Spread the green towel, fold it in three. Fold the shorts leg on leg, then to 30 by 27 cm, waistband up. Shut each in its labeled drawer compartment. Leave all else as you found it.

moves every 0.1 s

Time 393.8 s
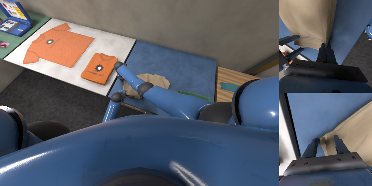C567 R464701368508600505599493490057e509621306 L464699332506588547472547416007e440648227 E494567

R500501500
R500501500
R500501500
R501501500500500500493
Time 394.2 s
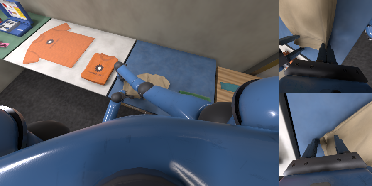C567 R464701368508600505599493490057e509620306 L464699332506588547472547416007e440648227 E494567

R502501500
R503501499500500500487
R504500499
R504500500500500500492
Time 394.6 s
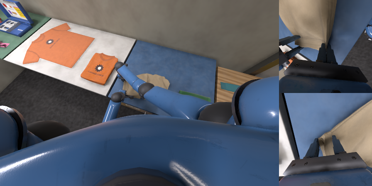C567 R465701368508600505599493490044e510622305 L464699332506588547472547416007e440648227 E494567

R504501500
R503501500500500500495
R503501499
R504501499500500500493
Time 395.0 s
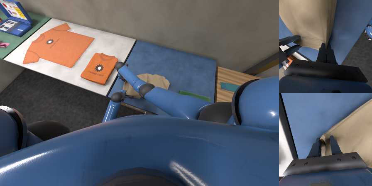C567 R467702368508600504599492490026e511623305 L464699332506588547472547416007e440648227 E494567

R504502500
R503502500501500500494
R504502500
R504502499500500500493
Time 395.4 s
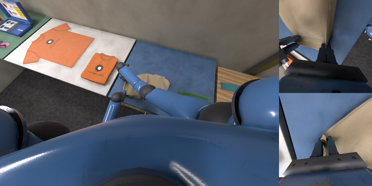C567 R468702368508600505599493489016e512624304 L464699332506588547472547416007e440648227 E494567

R504502499
R504503499500499500493
R504503499500499500493
R503503499500500500495
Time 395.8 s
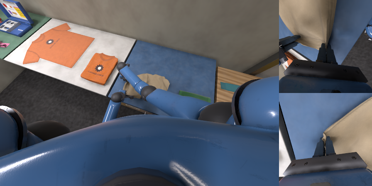C567 R470701368508600505599493490009e513626303 L464699332506588547472547416007e440648227 E494567

R502503500500500500495
R502503500
hold
hold
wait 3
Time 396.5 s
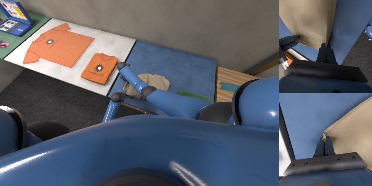C567 R470701368508600505599493490008e514626303 L464699332506588547472547416007e440648227 E494567

R501502500 L500498500
R501497500e500494501 L500493500e500494500
R501489500e500486501 L500486500e500486500
R501481500e500481500 L500480500e500481500
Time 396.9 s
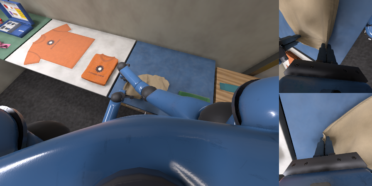C567 R470701367508600505599493490007e514627302 L464698332506588547472547416007e440649226 E494567

R500475500e501480500 L500475500e500479500
R500474500e501480500 L500474499e500479500
R500477499e500480500 L500478499e500480500
R500480500e500480501 L500481500e500480500
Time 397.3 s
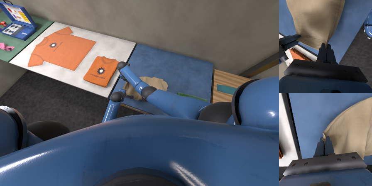C567 R470700367508600505599493490007e514628302 L464697332506588547472547416007e440649227 E494567

R500481501e499479501 L500481500e500480500
R500480500e500479501 L500480500e500480500
R500480500e500479500 L500480499e500480500
R500480500e500479501 L501480499e500480500
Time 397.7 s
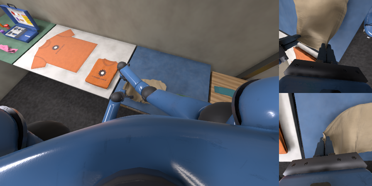C567 R470700367508600505599493490007e514628302 L464697332506588547472547416007e440649227 E494567

R500479500e500479501 L501480499e500480500
R500482499e500479501 L500482500e500480500
R500489500e499481501 L500488500e500483500
R500495500
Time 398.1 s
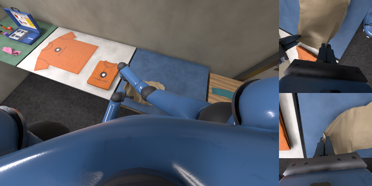C567 R470702367508600505599493490007e514627303 L464699332506588547472547416007e440648227 E494567

hold
hold
hold
hold
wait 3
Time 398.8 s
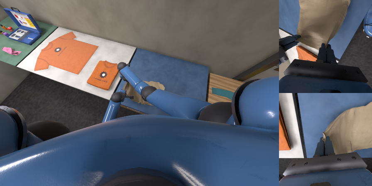C567 R470701367508600505599493490007e514626303 L464699332506588547472547416007e440648227 E494567

R502495501499501502500 L502494500
R504489501499502503500 L504489500500500502500
R508483502498503505500 L507484501500501504500
R510478503498503507500 L509481501499501504500
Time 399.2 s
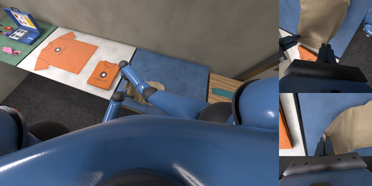C567 R472697368503600503599497488007e517628302 L466695332503588547470546416007e440648228 E494567

R511476503498504507500 L510479502499501505500
R511476503498504507500 L509479502499501505500
R511477503497504507500 L509480503500501505500
R511477504497504507500 L509480504500501505500
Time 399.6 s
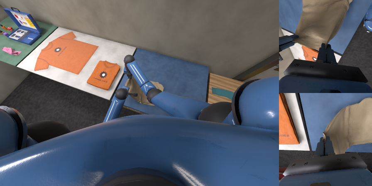C567 R477687369492600500598508482007e523632301 L470685333497588547466543417007e440649234 E494567

R512478504498504507500 L508479504499501505500
R512478504498503507500 L507479505499501505500
R512478504497503507500 L507480505499501505500
R513478504498504507500 L507480506500501505500
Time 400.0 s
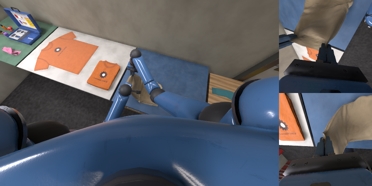C567 R482677371481598496596517476007e528633302 L473676335491588546461539417007e443649241 E494567

R514478504500506506500 L507480507501504505500
R515478504501508505500 L506480507502507505500
R515479505502509505500 L506479508502508504500
R517479505502509505500 L507479509503508504500
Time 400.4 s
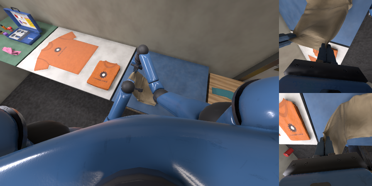C567 R489668373473596501590526466007e533634301 L476667339489587549451538421007e447649247 E494567

R519479505502509504500 L507479510503509505500
R520479505503509504500 L507479511503509505500
R520479506503509505500 L507479511503509504500
R520479506503509505500 L508479512503509504500
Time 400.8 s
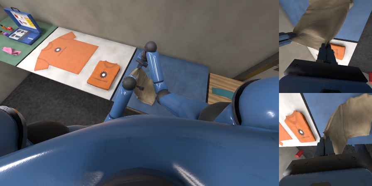C567 R496660375468594508584532457007e538636300 L479659343489584554440538430007e450649252 E494567

R519479505503509505500 L508479512503509505500
R519480506502509505500 L507480512503509505500
R518481506502509504500 L506480513503509505500
R517481507503509504500 L506481513503509505500
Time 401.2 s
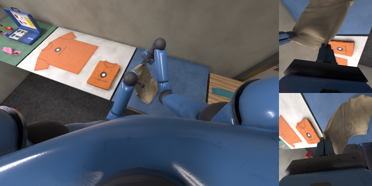C567 R505651378462591516574540447007e542637300 L482650349492580559428536441007e454648258 E494567

R515482507503509505500 L506483513502509504500
R513482507503510505500 L506483514503509504500
R511483508503510504500 L505483514503509504500
R510484508503509504500 L505484514503509504500
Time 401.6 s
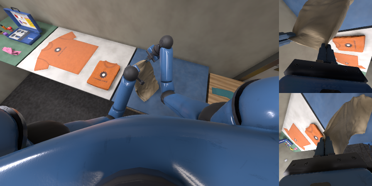C567 R512642382459587527561548438007e545637301 L486642356496577564417532455007e457646264 E494567

R508484508504510503500 L505485515504510503500
R507485508504510502500 L504485516504510502500
R506485508504510502500 L503484517504511501500
R506486507503510502500 L502486516504510501500
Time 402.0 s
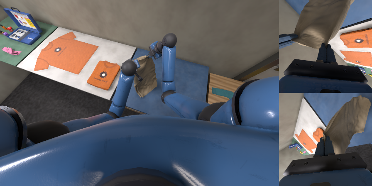C567 R515635385461584539549554432007e546637301 L487635364503573568410531471007e458644270 E494567

R504491504502506501500 L501491510502506501500
R501497501501502500500
R500499499
hold
